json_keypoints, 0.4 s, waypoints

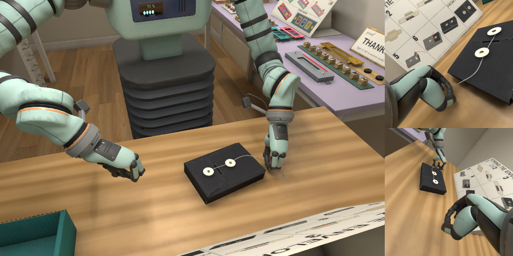R 506 -197 870, -9 6 -99, 53 85 0, 0, tips 14 33 90, 16 42 91, 5 37 57. L 509 137 787, -3 -14 -99, -97 23 0, 0, tips 14 -34 90, 16 -41 91, 6 -37 59. Base. Camera 889 -181 1290, -74 24 -63, 32 95 -2
{"right": {"points": [517.4, -204.2, 988.8, 501.1, -205.8, 869.6, 511.6, -188.8, 869.6], "thumb": [14.4, 33.0, 89.7], "index": [16.3, 42.2, 91.1], "middle": [5.5, 36.6, 56.9]}, "left": {"points": [513.2, 154.3, 905.7, 499.6, 139.8, 786.9, 519.1, 135.2, 786.9], "thumb": [14.4, -33.7, 89.6], "index": [16.2, -41.1, 91.2], "middle": [5.5, -36.6, 59.1]}, "base": [0.0, 0.0, 0.000]}

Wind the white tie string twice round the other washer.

{"right": {"points": [517.4, -204.7, 989.1, 501.1, -206.3, 869.8, 511.6, -189.3, 869.8], "thumb": [15.0, 34.6, 89.2], "index": [17.0, 40.5, 90.1], "middle": [5.4, 36.6, 56.7]}, "left": {"points": [539.6, 153.7, 923.5, 525.9, 139.3, 804.8, 545.4, 134.6, 804.8], "thumb": [14.7, -35.9, 88.7], "index": [16.7, -37.7, 89.0], "middle": [5.5, -36.6, 57.9]}, "base": [0.6, 0.0, 0.000]}
